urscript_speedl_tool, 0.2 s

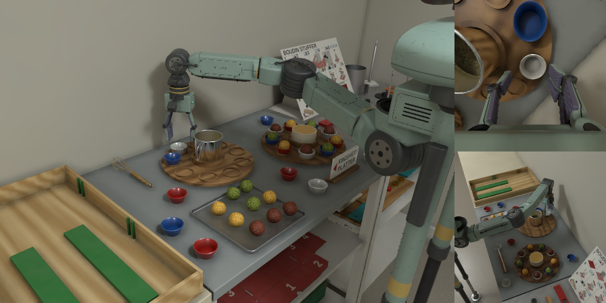R -140 553 1205, 0 100 0, -98 0 22, 67. Base. Camera 1445, 1 45 89, 100 -2 0

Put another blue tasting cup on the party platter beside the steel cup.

speedl(in_tool([-0.180, -0.122, -0.072, 0.00, 0.00, 0.00]), a=5)
rq_move(107)
set_base([0.000, 0.000, 0.00])
